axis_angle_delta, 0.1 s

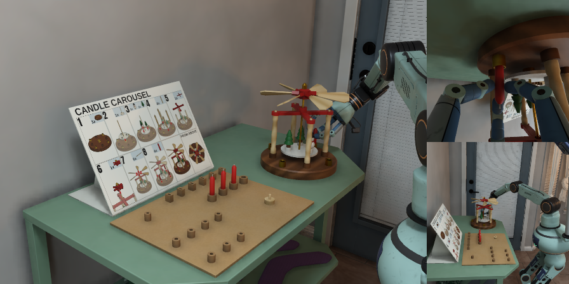R 476 -434 903, 53 56 -64, -37 83 42, 22, tips 0 -14 145, 12 13 145, -22 12 146. Base. Camera -200 1002 1436, 58 -74 -35, -79 -62 2

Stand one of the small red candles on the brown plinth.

position: 0.0 0.0 0.0; gripper: 3.3; thumb: 0.0 -1.0 0.1; index: 0.8 0.0 0.1; middle: 0.0 0.1 0.0
